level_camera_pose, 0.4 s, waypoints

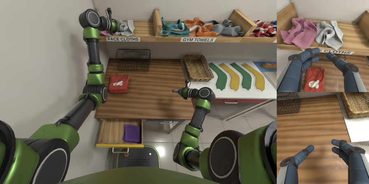R 315 679 449, 2 77 64, 100 0 -2, 46, tips 0 -32 145, 12 31 147, -12 31 147. L -146 363 709, 2 61 79, 100 0 -3, 17, tips 0 18 146, 12 -17 147, -12 -16 146. Base. Head 0 57. Camera 1639, 0 84 54, 100 0 0
R579670362502577564600500498046t500500500i500500500m500500500 L463591427502561579600500497017t500500500i500500500m500500500 B500500500 E500500

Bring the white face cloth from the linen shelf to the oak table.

L462598446508584554599500487018
